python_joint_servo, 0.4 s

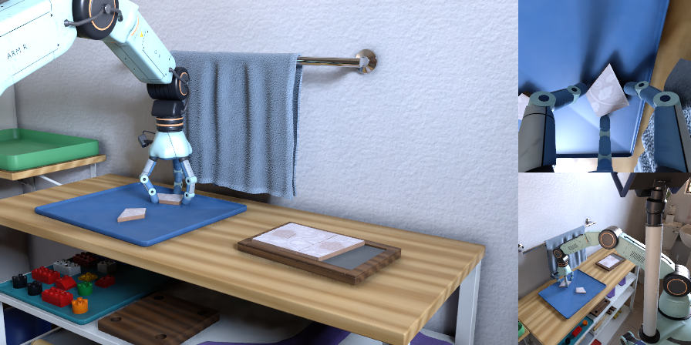R joints -39 52 61 -8 58 51, 480 410 19, 0 1 -100, 99 -15 0, 64, tips 0 -38 147, 35 21 147, -36 21 146. Torso joints 174. Base. Camera -7 -793 369, 50 84 -22, 86 -51 1
arm.servo_j([-0.677, 0.913, 1.058, -0.136, 1.019, 0.890])
arm.gripper.move(0.064)
arm.move_thumb(0.000, -0.038, 0.147)
arm.move_index(0.035, 0.021, 0.147)
arm.move_middle(-0.036, 0.021, 0.146)
torso.move(0.174)
base.move(0.000, 0.000, 0.000)

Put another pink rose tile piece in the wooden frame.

arm.servo_j([-0.679, 0.906, 1.061, -0.138, 1.020, 0.893])
arm.gripper.move(0.042)
arm.move_thumb(0.000, -0.030, 0.145)
arm.move_index(0.027, 0.016, 0.145)
arm.move_middle(-0.027, 0.016, 0.145)
